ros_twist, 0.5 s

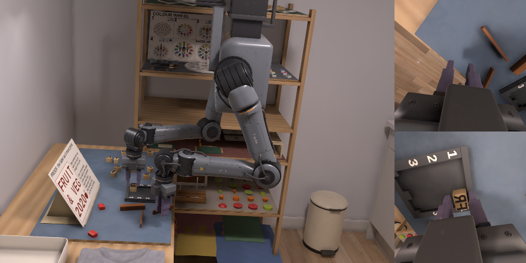R 404 -35 61, -1 1 -100, 100 6 0, 33. L 256 218 82, 0 0 -100, 63 -78 0, 26. Base. Camera 158 1669 920, -1 -94 -33, -100 -2 8

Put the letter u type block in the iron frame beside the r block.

right_twist: {linear: {x: 0.048, y: -0.176, z: 0.032}, angular: {x: 0.00, y: 0.00, z: 0.06}}
right_gripper: {position: 0.042}
left_twist: {linear: {x: 0.000, y: 0.000, z: 0.000}, angular: {x: 0.00, y: 0.00, z: 0.00}}
left_gripper: {position: 0.026}
cmd_vel: {linear: {x: 0.000, y: 0.000}, angular: {z: 0.000}}
